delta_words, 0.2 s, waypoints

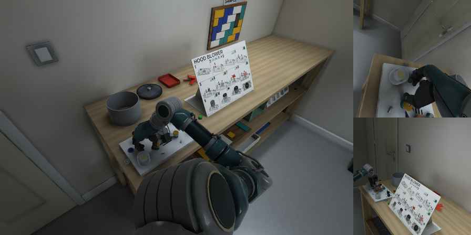R -120 563 428, 4 99 10, -99 5 -10, 28, tips 20 25 124, 24 69 125, 6 68 125, -9 40 66, -21 39 59. Base. Head -83 43. Camera 1488, 0 68 73, 100 0 0

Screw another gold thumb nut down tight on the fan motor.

R left 4 up 2 away 16 tipaway 0 close 4t494504499i500500500m500500500r500500500l501500500 E500500
